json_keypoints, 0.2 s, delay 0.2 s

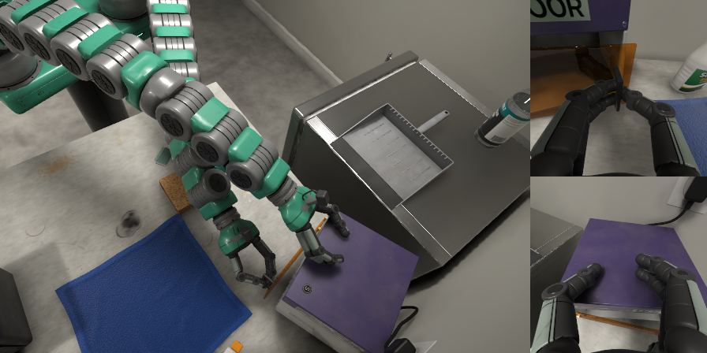R 1069 -87 192, 88 9 -46, 17 -98 14, 47, tips 0 -33 146, 12 32 147, -12 32 147. L 989 -209 71, 90 -24 -37, -26 -97 0, 0, tips 0 7 144, 12 -3 144, -12 -7 146. Camera 1036 -375 804, -25 44 -86, 79 61 9
{"right": {"points": [962.5, -97.7, 247.3, 1062.9, -54.3, 187.6, 1074.4, -120.1, 197.1], "thumb": [0.0, -32.9, 145.6], "index": [11.5, 31.5, 146.8], "middle": [-11.5, 31.8, 146.8]}, "left": {"points": [881.6, -179.9, 115.4, 986.7, -218.5, 71.0, 991.9, -199.2, 71.0], "thumb": [0.0, 6.9, 143.5], "index": [11.5, -3.4, 144.4], "middle": [-11.5, -6.5, 145.6]}}

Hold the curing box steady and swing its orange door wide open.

{"right": {"points": [963.6, -97.3, 239.4, 1062.7, -51.5, 178.0, 1075.2, -121.6, 187.9], "thumb": [0.0, -36.9, 146.4], "index": [11.5, 31.9, 146.9], "middle": [-11.5, 32.9, 146.8]}, "left": {"points": [835.7, -146.8, 122.1, 931.3, -200.1, 72.0, 939.4, -181.8, 72.0], "thumb": [0.0, 3.5, 141.7], "index": [11.5, -1.8, 143.4], "middle": [-11.5, -2.1, 143.3]}}
